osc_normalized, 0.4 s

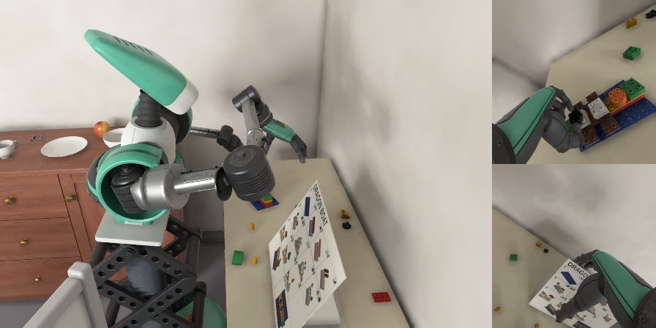R 428 41 1073, 0 0 -100, 100 0 0, 96, tips 15 -12 123, 21 106 124, 4 106 125, -13 107 122, -28 104 102. L 346 400 789, 0 -2 -100, -91 -40 1, 15, tips 17 -25 107, 17 -66 109, 6 -45 63, -10 -43 56, -22 -42 51. Base. Camera 305 -1079 1700, 1 87 -50, 100 -2 -2

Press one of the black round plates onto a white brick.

[0.000, 0.000, 0.000, 0.000, 0.000, 0.000, -1.00, 0.000, 0.000, 0.000, 0.000, 0.000, 0.000, 0.000, 0.000, 0.000, 0.000, 0.000, 0.000, 0.000, 0.000, 0.000, 0.000, 0.002, -0.047, -0.006, -0.003, 0.000, 1.00, 0.000, 0.000, 0.000, 0.000, 0.000, 0.000, 0.000, 0.000, 0.000, 0.000, 0.000, 0.000, 0.000, 0.000, 0.000, 0.000, 0.000, 0.000]
